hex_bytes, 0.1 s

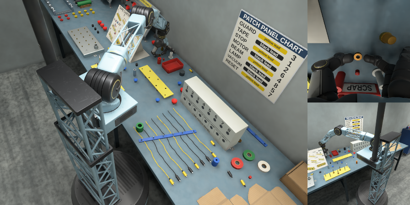R 127 1224 1580, 0 100 0, 86 0 52, 26, tips 0 -26 158, 30 123 159, 0 23 160, -30 125 157. Base. Camera 1228, 5 76 65, 100 -6 0

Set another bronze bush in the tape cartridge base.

800800800800800800E4C800800800800800800800800800800800800800800800
